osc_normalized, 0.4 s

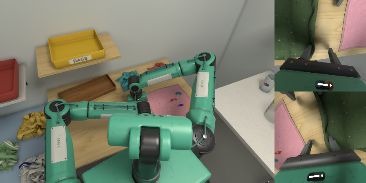R 477 -254 21, -14 -9 -99, 36 92 -13, 60. L 342 -214 22, 4 -17 -99, -36 -92 14, 60. Base. Camera -78 112 921, 57 -36 -74, -53 -85 1

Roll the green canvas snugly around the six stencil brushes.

[-0.014, -0.028, 0.013, 0.000, 0.000, 0.000, -0.09, -0.015, -0.024, 0.013, 0.000, 0.000, 0.000, -0.09, 0.000, 0.000, 0.000]
